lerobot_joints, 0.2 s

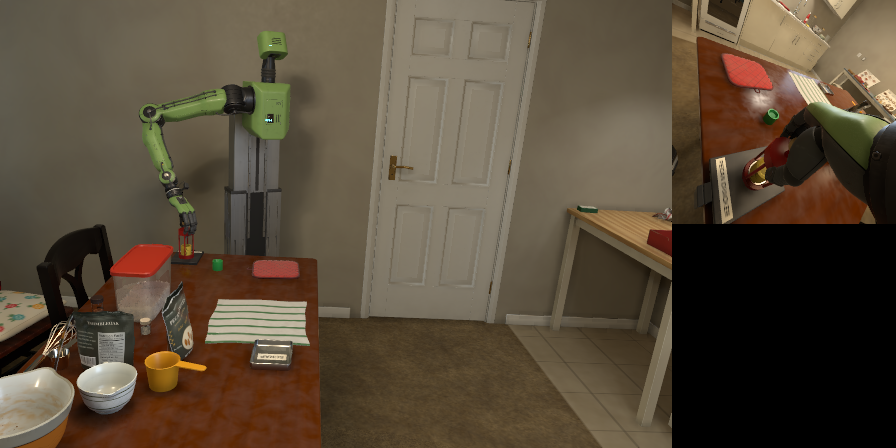R joints -56 70 102 0 53, 259 -412 128, 5 -1 -100, 94 34 4, 49, tips 21 15 124, 21 78 126, 4 80 126, -13 73 121. Torso joints 855. Base. Camera 2305 -874 773, -84 47 -28, 47 88 6
{"j1.pos": -56.4, "j2.pos": 70.2, "j3.pos": 102.0, "j4.pos": 0.4, "j5.pos": 53.3, "grip.pos": 51, "thumb_x.pos": 20.6, "thumb_y.pos": 14.5, "thumb_z.pos": 124.5, "index_x.pos": 21.0, "index_y.pos": 77.8, "index_z.pos": 125.7, "middle_x.pos": 3.9, "middle_y.pos": 79.7, "middle_z.pos": 125.8, "ring_x.pos": -12.8, "ring_y.pos": 73.0, "ring_z.pos": 121.3, "t1.pos": 855.2, "forward.pos": 0.0, "left.pos": 0.0, "turn_left.pos": 0.0}

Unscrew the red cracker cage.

{"j1.pos": -56.2, "j2.pos": 70.0, "j3.pos": 101.6, "j4.pos": 0.7, "j5.pos": 53.1, "grip.pos": 36, "thumb_x.pos": 17.6, "thumb_y.pos": 36.6, "thumb_z.pos": 120.4, "index_x.pos": 21.0, "index_y.pos": 61.8, "index_z.pos": 122.6, "middle_x.pos": 3.9, "middle_y.pos": 69.8, "middle_z.pos": 122.8, "ring_x.pos": -12.5, "ring_y.pos": 69.6, "ring_z.pos": 120.5, "t1.pos": 855.7, "forward.pos": -0.2, "left.pos": 0.0, "turn_left.pos": 0.0}
